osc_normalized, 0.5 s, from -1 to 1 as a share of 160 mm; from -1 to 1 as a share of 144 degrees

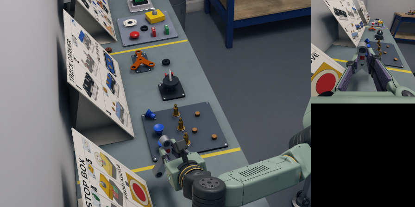R 805 197 122, 13 -92 -36, -99 -15 2, 21. Camera 929 915 923, -11 -75 -66, -97 21 -8

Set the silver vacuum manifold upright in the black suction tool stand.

[-0.069, -0.416, 0.206, 0.132, 0.009, -0.014, 1.00]
